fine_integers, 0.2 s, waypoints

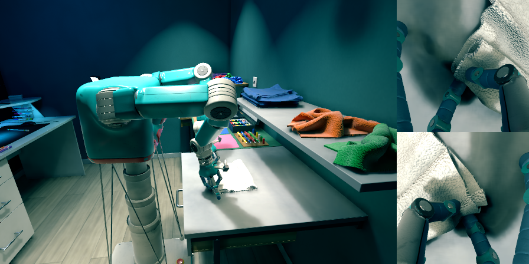R 356 -129 768, 22 0 -98, -96 -17 -22, 3, tips 0 -12 122, 76 0 121, 0 5 124, -79 0 121. L 375 81 769, 22 0 -98, 95 -22 22, 3, tips 0 13 121, 75 0 122, 0 -3 124, -81 0 119. Base. Camera 267 -899 1298, 4 94 -33, 100 -5 -3
35620,-12926,76779,-22846,19229,-2528,347,0,-1152,12179,7552,0,12144,0,535,12446,-7868,0,12058,37544,8149,76857,23308,18704,2568,258,0,1305,12097,7479,0,12172,0,-293,12395,-8098,0,11937,0,0,0

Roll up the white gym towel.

35462,-13026,76565,-22878,19264,-2504,0,0,1499,10196,7511,0,12161,0,-3389,8333,-7582,0,12150,37374,8211,76642,23319,18741,2549,0,0,-1192,10316,7491,0,12163,0,3469,8344,-7701,0,12137,20,0,0
